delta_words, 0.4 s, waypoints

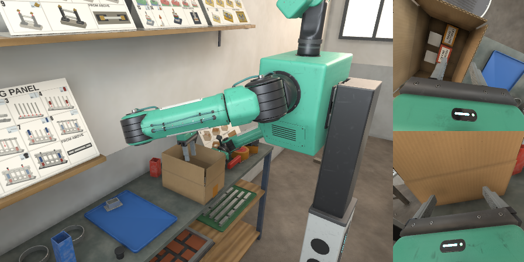R 70 754 1325, -59 22 -77, -79 0 61, 110. L -24 605 1151, 16 98 -10, -44 -2 -90, 54. Base. Camera 1619, 0 39 92, 100 -1 0

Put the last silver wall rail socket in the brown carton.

R right 0 L left 124 down 9 near 31 tipaway 3 ccw 21 tipleft 14 B500500500
